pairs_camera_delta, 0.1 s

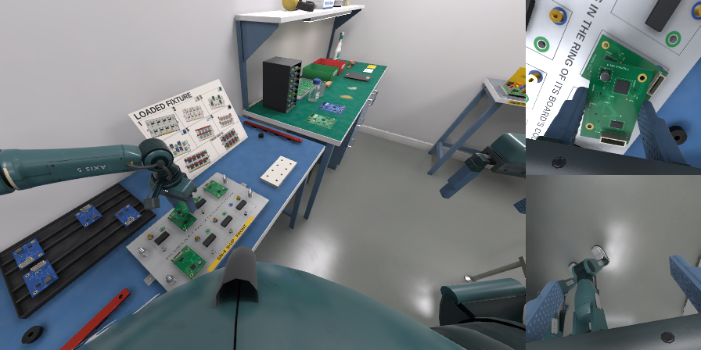R 420 44 330, 1 70 71, 96 20 -21, 110. L -249 100 554, -1 70 71, -95 -22 21, 51. Base. Camera 535, 0 -70 -72

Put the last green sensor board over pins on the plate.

R: position x=+0 y=-1 z=+0 rotation rx=-0.1 ry=-0.1 rz=+0.1 | L: position x=+46 y=-8 z=+7 rotation rx=+0.2 ry=-14.0 rz=-14.3 grip=-10 | base forward=+0 left=+0 turn_left=+0.0
